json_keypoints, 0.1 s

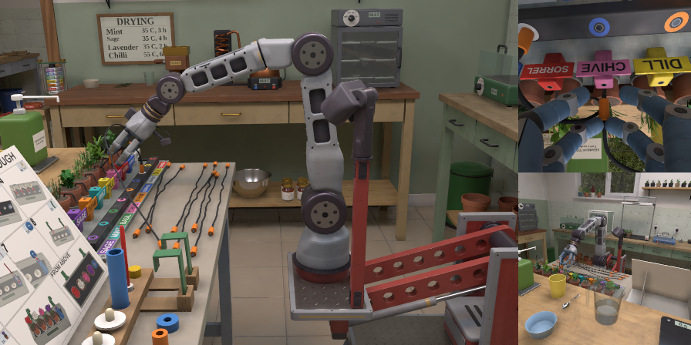R 873 -15 912, 67 -3 -74, 4 100 -1, 30, tips 18 -23 147, 18 23 146, -18 8 144, -18 -9 145. Base. Camera 437 1382 1295, 3 -95 -30, -100 -2 -2
{"arm": {"points": [793.0, -11.1, 1000.5, 872.4, -39.8, 911.7, 874.4, 9.9, 911.3], "thumb": [18.4, -22.7, 146.9], "index": [18.4, 23.0, 146.4], "middle": [-18.4, 7.7, 144.2], "ring": [-18.4, -9.3, 144.6]}, "base": [0.0, 0.0, 0.000]}

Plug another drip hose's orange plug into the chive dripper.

{"arm": {"points": [793.0, -11.3, 989.2, 874.0, -40.2, 901.9, 875.9, 9.6, 901.4], "thumb": [18.4, -23.3, 146.8], "index": [18.4, 23.1, 146.3], "middle": [-18.4, -11.1, 133.4], "ring": [-18.4, 9.6, 134.7]}, "base": [-0.1, 0.2, 0.000]}
